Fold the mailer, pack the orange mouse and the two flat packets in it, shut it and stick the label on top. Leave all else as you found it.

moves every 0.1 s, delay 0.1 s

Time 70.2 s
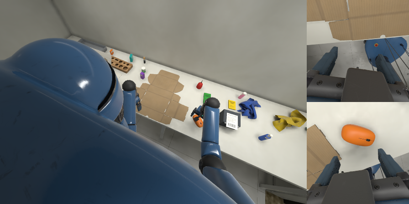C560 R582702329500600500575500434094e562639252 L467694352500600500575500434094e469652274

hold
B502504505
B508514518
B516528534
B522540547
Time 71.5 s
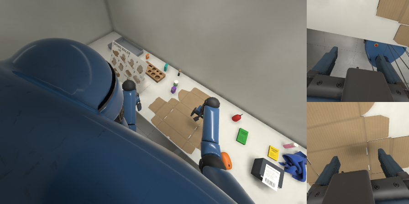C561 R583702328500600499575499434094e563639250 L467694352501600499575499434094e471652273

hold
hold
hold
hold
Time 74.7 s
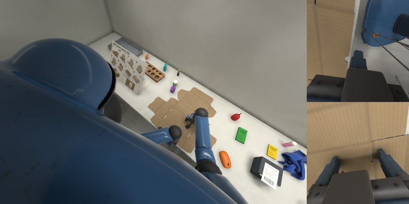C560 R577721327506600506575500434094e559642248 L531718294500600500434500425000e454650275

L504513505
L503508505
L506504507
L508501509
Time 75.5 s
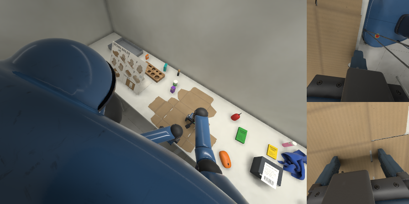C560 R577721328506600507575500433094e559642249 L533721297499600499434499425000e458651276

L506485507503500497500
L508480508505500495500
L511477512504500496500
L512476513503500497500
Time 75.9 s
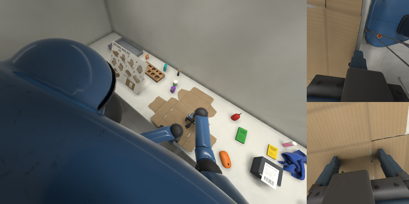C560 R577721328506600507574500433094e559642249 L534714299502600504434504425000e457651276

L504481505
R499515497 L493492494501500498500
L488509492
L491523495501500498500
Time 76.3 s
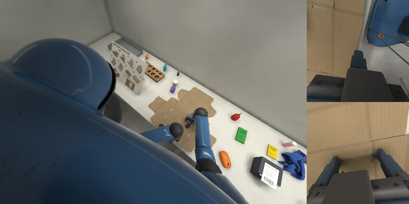C560 R577721328506600507574500433094e559642249 L532710297505600506434508425000e452650275

L493530497502500498500
L495528499502500499500
L502516506503500497500
L507505513504500496500
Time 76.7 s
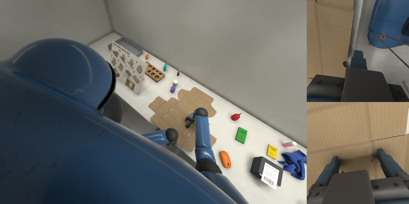C560 R577721328506600507574500433094e559642249 L531721297508599510434513426000e449649274

L506496513506500495500
L505491509507500493500
L504485510506500495500
L505479513
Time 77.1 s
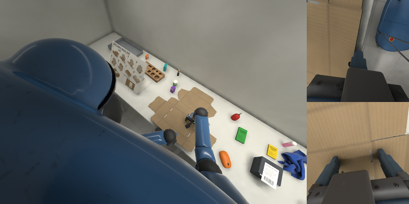C560 R577721328506600507574500433094e559642249 L532718300516597518436524427000e446649274

L508477519498500502500
L511477524494500505500
L514479531491499508500
L516485537489499511500
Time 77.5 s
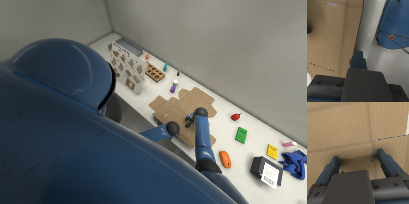C560 R577721328506600507574500432094e559642249 L535708307512598512434517427000e451650273

L516495542491499509500
L516505543494499506500
L514516539497500504500
L512524534
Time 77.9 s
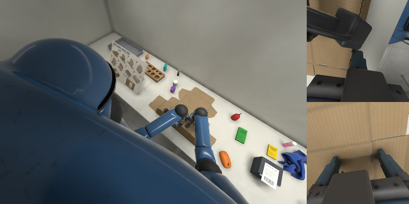C560 R576721328506600507574500432093e559642249 L542708325501600500433500425000e475652282

L508527525
L505526517
L501523513
hold
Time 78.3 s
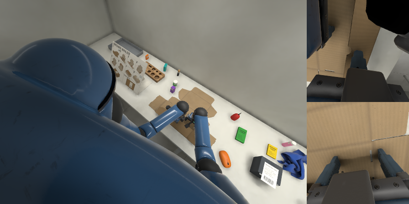C560 R577721330507599508574500433093e559642251 L546715332501600499433500426000e480651288

R500515496 L494507508
L488493505
L476481498
L470474489
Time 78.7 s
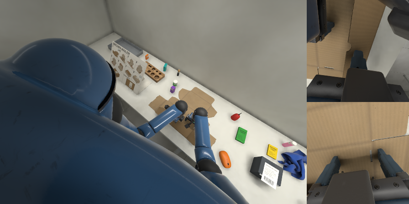C560 R576721327506600507574500433093e558642248 L540710329501600500433500425000e475652283

L471481486
L475491487
L477496488
L479497489
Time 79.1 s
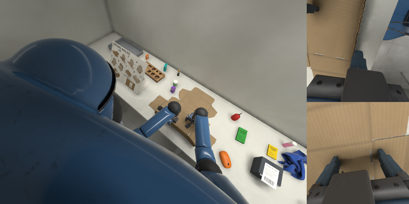C560 R577721328506600507574500433093e559642249 L529704324500600501434501425000e467652277

L487499494
hold
hold
hold
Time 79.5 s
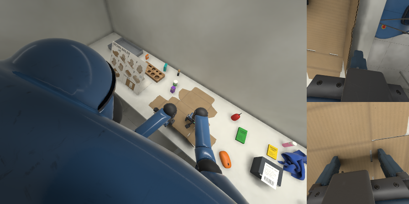C560 R577721328506600507574500433093e559642249 L524703321500600501434501425000e462651273

hold
hold
L502502503
hold
hold
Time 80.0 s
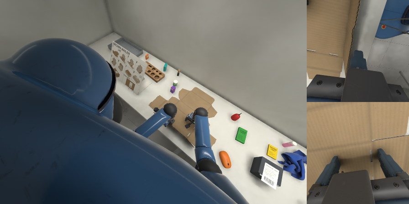C560 R577721328506600507574500433093e559642249 L525704322500600500434500425000e462651273

L499502503500497500500
L490504507500486500500
L480507511499474500500
L475509513499468500500
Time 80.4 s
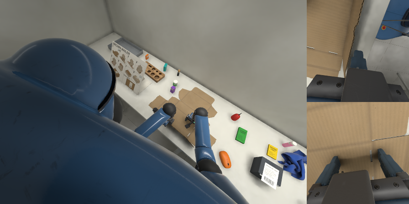C560 R576721328506600507574500433093e559642249 L521705323500600500446500416000e461651271

L476509514500467500500
L478510513500467501500
L480511513500467501500
L482513513500467500500
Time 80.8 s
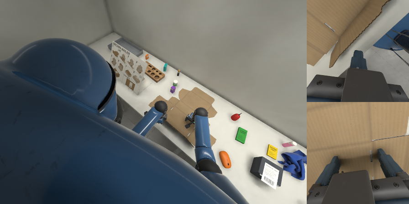C560 R577721328506600507574500433093e559642249 L511708328500600500488500401000e460651267

L484515513500467500500
L486516513500468501500
L487516513500468501500
L487516513500467500500
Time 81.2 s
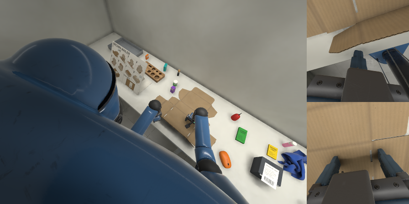C560 R577721328506600507574500433093e559642249 L503715334500600500543500410000e462651266

L489515514500469500500
L502510518500481501500
L516504523
L523498526
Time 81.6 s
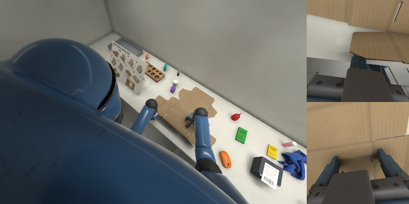C560 R577721328506600507574500433093e559642249 L500720339500600500572500431000e465651269

L525494528
L526492527
L528492524
L535496516
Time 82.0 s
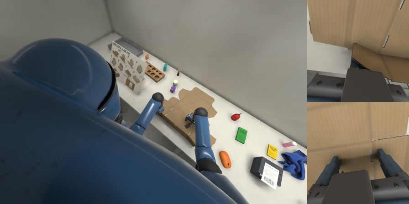C560 R577721328506600507574500433093e559642248 L511717351500600500572500431000e473652284

L542501507
L540506495
L535508484
L526508476
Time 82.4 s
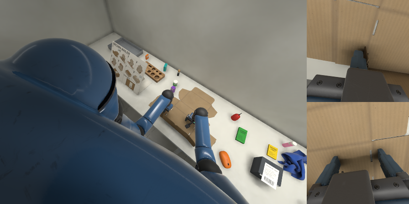C560 R576721328506600507574500433093e559642248 L528718352499600500572501431000e479651290

L518507472
L509504471
L502501475
L501495491
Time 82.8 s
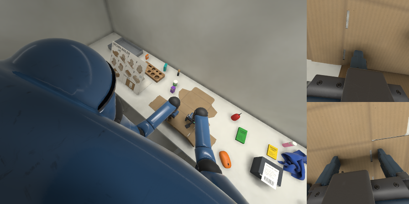C560 R577721328506600507574500433093e559642249 L534720341500600500572501431000e477651286

L501491510
L498496526
L492505535
L484509533
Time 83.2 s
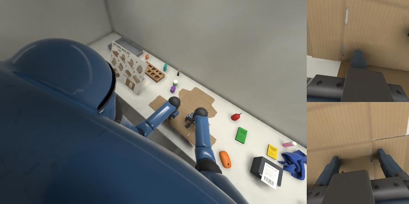C560 R577721328506600507574500433093e559642249 L533717343500600500572500431000e478651287

L479508529
L488502533
L501497538
L509496541
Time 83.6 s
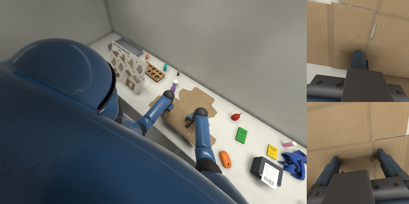C560 R577721328506600507574500433093e559642249 L527720357500600500572500431000e480650293

L512497542
L513499542
L513501541
L513502541
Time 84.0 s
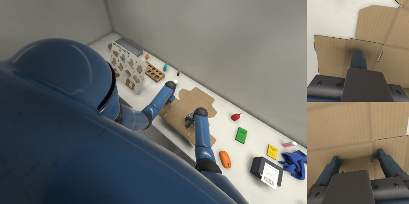C560 R576721328506600507574500433093e559642248 L530718374500600500572500431000e489645309

L513502538
L509501524
hold
hold
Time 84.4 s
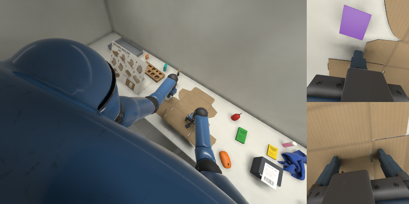C560 R576721327506600507574500433093e559642248 L535718389500600500572500431000e497635324

hold
hold
hold
L501503501
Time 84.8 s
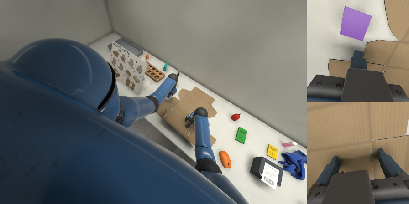C560 R577721328506600507574500433093e559642249 L535718389500600500572500431000e497635324

hold
hold
hold
L502509501
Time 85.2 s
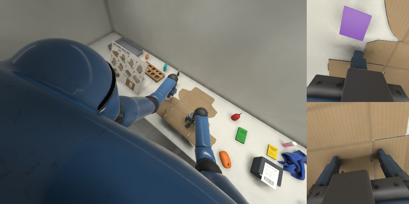C560 R577721328506600507574500433093e559642249 L535718389500600500572500431000e497635324

L503515499
L507511496
L509503495
L507500496
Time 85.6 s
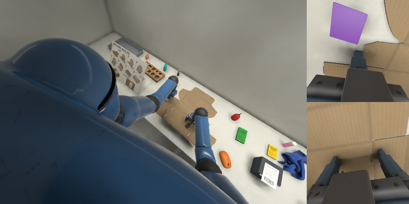C560 R577721328506600507574500433093e559642248 L537722387500600500572501431000e498634324

L506496497
L507487495
L509479493499500499500
L515475487
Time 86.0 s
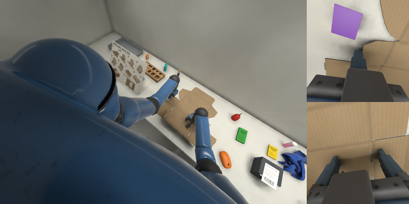C560 R577721327506600507574500433093e559642248 L538717386499600501573502431000e498636322

L522475481
L529483474
L534494469
L534504471
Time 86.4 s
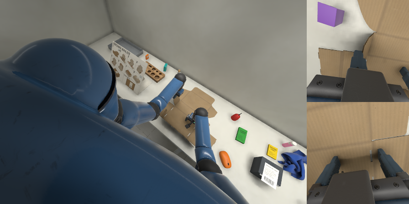C560 R577721328506600507574500433093e559642249 L548707376499600501573501431000e499639315

L531512474
L525521479
L519525485
L512523491
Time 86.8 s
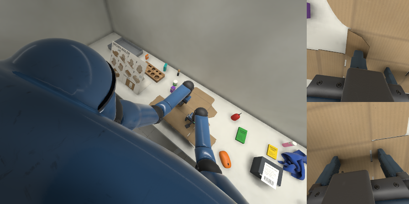C560 R577721328506600507574500433093e559642249 L558713367500600501572501431000e503639312

L506517496
L502503501
L497489505
L490478512
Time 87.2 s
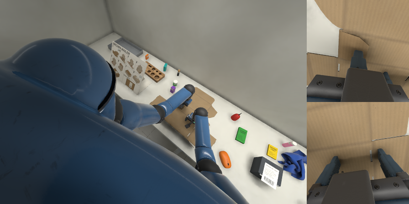C560 R576721328506600507574500433093e559642248 L560716365500600500572500431000e505638312

L482474519
L475479526
L474487528
L484495519
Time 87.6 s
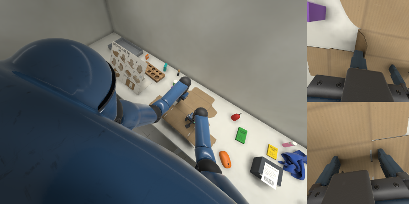C560 R577721328506600507574500433093e559642249 L551706374500600500572500431000e500640313

L495499508
L501501502
hold
hold
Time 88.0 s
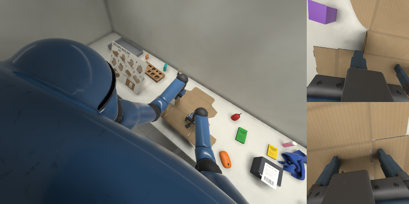C560 R577721328506600507574500433093e559642249 L548705377500600500572500431000e498640315

hold
R500503496 L489505486500500500527
R500490494500499500472 L479509470500500500540
R500475487500501500500 L486513466502500499540
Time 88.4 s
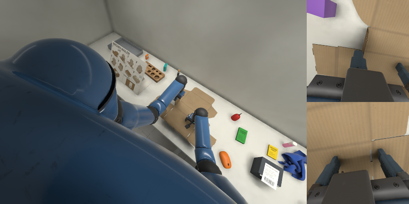C560 R576719325506600506575500433094e557643244 L542707369500600500572500431000e492644306

R498465478500503501460 L500514469503500497540
R495468466499502502460 L509517471504500496540
R493474459498501502460 L514519477504500496540
R491479457497501503460 L511524485502500498540
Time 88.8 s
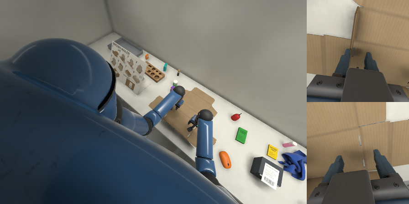C560 R575707315504600505573501431067e557647236 L545713359505600505572500431044e488648299

R490483457496500503460 L506526492500500499540
R487488456496500502473 L503522497500500500527
R483493455497500502478 L501516500500500500500
R479500456 L499515499
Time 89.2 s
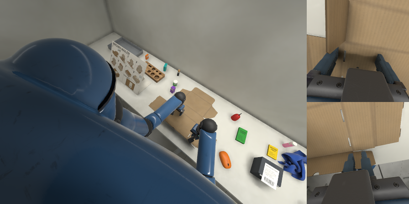C560 R569700296501600501572500431011e553651220 L548721356506600506572500431091e488648297

R479507460499500501492
R483520468 L499515499
R488533477
R494542489
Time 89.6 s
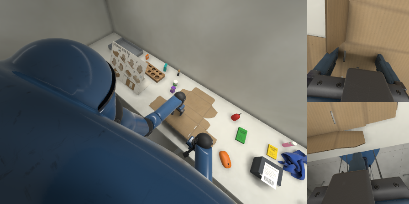C560 R560708278500600500573500431000e550651199 L548721357506600506572500431091e489648298

R502543501
R512528513
R520510521
R525498525
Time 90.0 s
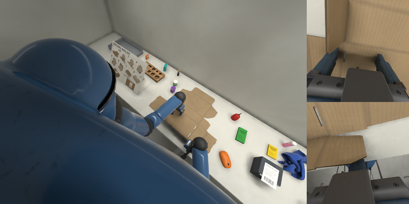C560 R564720282500600500573501431000e550652204 L548721357506600506572500431091e490648298

R527493527
R526491528
R522492529
R514496536
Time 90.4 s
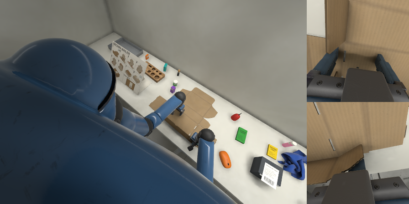C560 R574717292499600500573501431000e553652214 L548721357506600506572500431091e490648298

R505501543
R493505541
R482508535
R475509526
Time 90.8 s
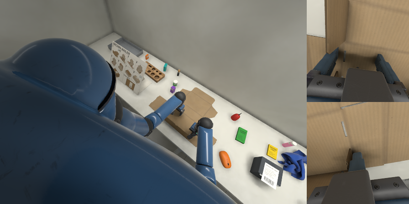C560 R572718309500600500573500431000e556648233 L548721357506600506572500431091e489648298

R471507518
R470504508
R475500501
R491494501
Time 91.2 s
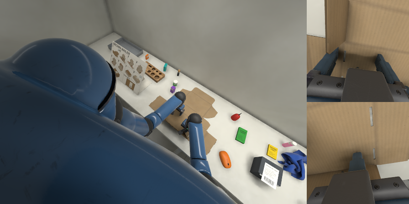C560 R560720313500600500573500431000e554647236 L548721357506600506572500431091e490648298

R510490503
R526496500
R535506494
R534510485
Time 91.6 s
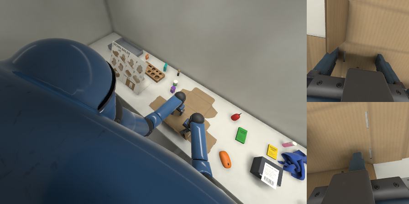C560 R568718312500600500572501431000e555648234 L548721357506600506572500431091e490648298

R530509480
R532503490
R538497505
R541496512
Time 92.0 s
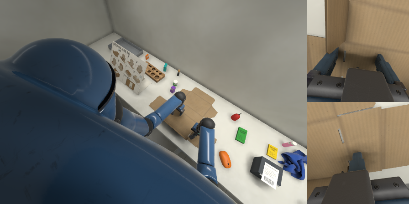C560 R582719308499600501573501431000e559648233 L548721357506600506572500431091e490648299

R541498514
R541499515
R541501515
R540502516
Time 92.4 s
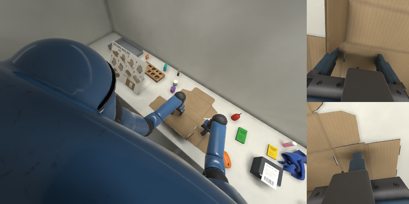C560 R598718312499600500573501431000e565645240 L548721357506600506572500431091e489648298

R537502515
R524501510
hold
hold
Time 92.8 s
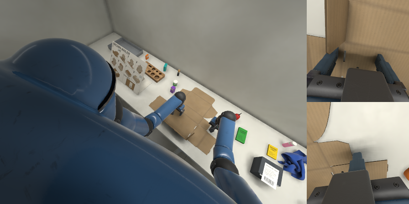C560 R610718317499600500573501431000e574638250 L548721356506600506572500431091e489648298

hold
hold
hold
R502503503
R502503505
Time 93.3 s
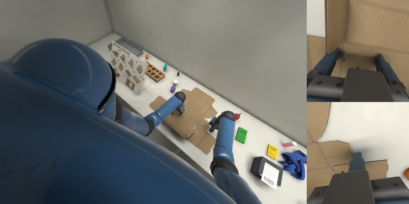C560 R610718317500600500573500431000e574638250 L548721357506600506572500431091e489648298

R502503505
hold
hold
R501503501
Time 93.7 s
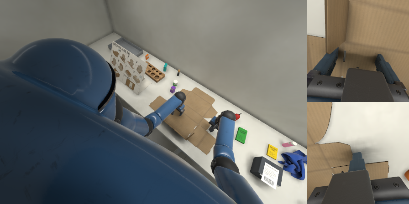C560 R610718318500600500573500431000e574638251 L548721357506600506572500431091e490648298

R501509501
R501514501
R498511505
R494504509
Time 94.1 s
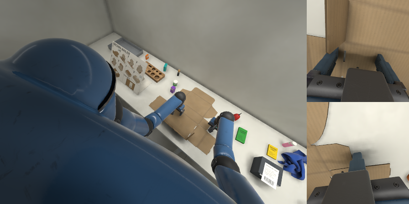C560 R610722318500600500572500431000e575637252 L548721357506600506572500431091e489648298

R495500508
R498496506
R496487507
R494479509
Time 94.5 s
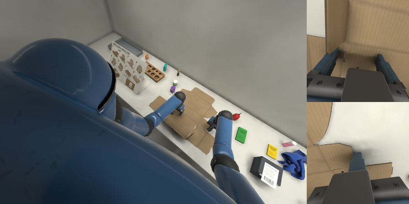C560 R608719319501600499572499431000e573637252 L548721357506600506572500431091e489648299

R487474515
R481473522
R473481529
R468493534
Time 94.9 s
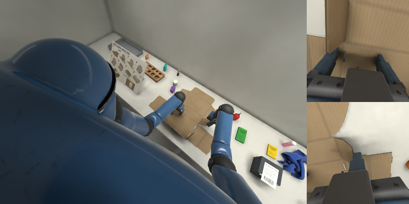C560 R601707327500600500572500431000e571637255 L548721358506600507572500431091e489648299

R469505534
R472512531
R478520525
R484525519
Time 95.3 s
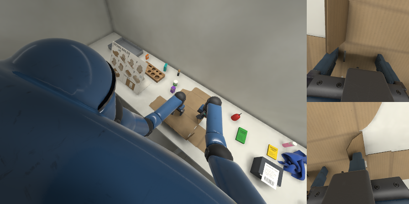C560 R589712338500600500572500431000e568629266 L548721357506600506572500431091e490648298

R490523513
R496517507
R501503502
R505490498
